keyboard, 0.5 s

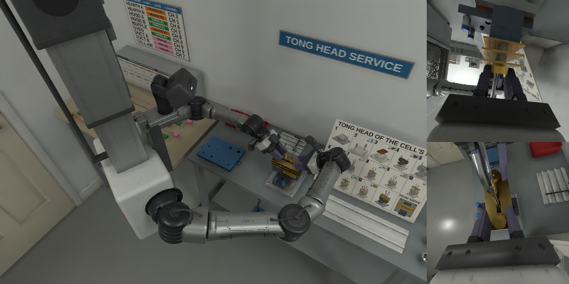R 275 1047 800, -65 62 44, 57 0 82, 32. L 202 1047 853, 65 61 -46, 57 0 82, 28. Base. Camera 1215, -6 74 67, 100 8 0

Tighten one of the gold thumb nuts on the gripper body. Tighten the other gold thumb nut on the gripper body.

L> a7 s1 z4
